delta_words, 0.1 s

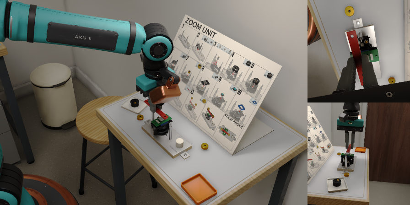R 1 704 872, 0 100 0, 80 0 60, 13. Camera 814, 0 62 79, 100 1 0

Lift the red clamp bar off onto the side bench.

R left 55 down 37 away 14 close 13
